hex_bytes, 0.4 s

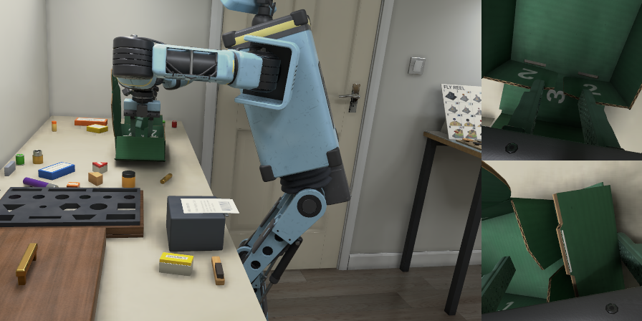R -353 383 1619, -12 88 -45, -17 43 89, 110. L -291 355 1371, 0 100 0, 98 0 19, 39. Base. Camera 434, 2 28 96, 100 -9 0

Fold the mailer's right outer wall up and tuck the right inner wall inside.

82064077F8008008000008097FA8058008008009FD800800800
